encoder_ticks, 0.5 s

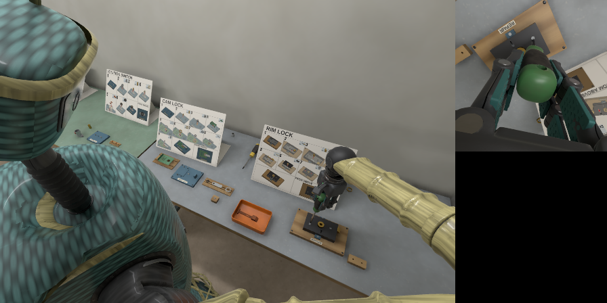R joints 109 39 58 111 96 67 -94, 698 -139 213, 3 0 -100, 33 94 1, 30. Torso joints 808. Base. Camera 144 -341 976, 39 59 -71, 82 -58 -3
3290,2496,2711,3308,3140,2806,975,30,808,0,0,2048

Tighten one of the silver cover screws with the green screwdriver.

3281,2497,2724,3307,3136,2807,727,22,808,0,0,2048
